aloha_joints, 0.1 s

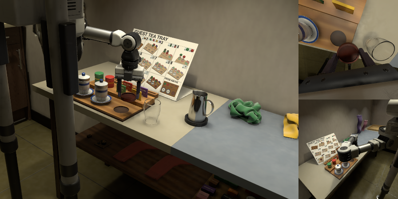R joints -67 89 96 139 95 87 -102, 552 -14 106, -1 0 -100, 50 -87 0, 65. Torso joints 684. Base. Camera -326 -719 611, 75 51 -42, 59 -80 7
[-1.175, 1.553, 1.683, 2.432, 1.660, 1.510, -1.780, 0.59, 0.684, 0.000, 0.000, 0.000]

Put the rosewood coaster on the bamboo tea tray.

[-1.269, 1.524, 1.799, 2.376, 1.765, 1.451, -1.644, 0.50, 0.684, 0.000, 0.000, 0.000]
